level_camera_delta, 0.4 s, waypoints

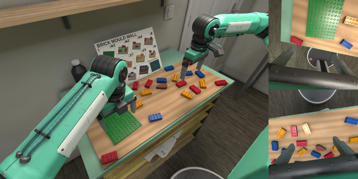R 256 395 515, 0 100 0, -81 0 -59, 110. L -69 407 273, 0 100 0, 81 0 59, 110. Camera 600, -3 70 72, 100 4 0

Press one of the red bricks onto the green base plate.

R419500462500480500500 L467500409500480500500
